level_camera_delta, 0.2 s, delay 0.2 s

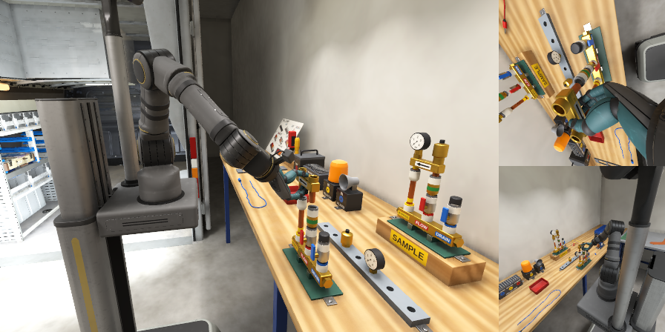R 137 210 605, 80 0 60, 0 100 0, 18, tips 13 23 104, 20 54 105, 5 54 105. Base. Camera 447, 0 27 96, 100 1 0

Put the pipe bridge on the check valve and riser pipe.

R503513502496501499484t505541476i497477490m499478488 B500500500
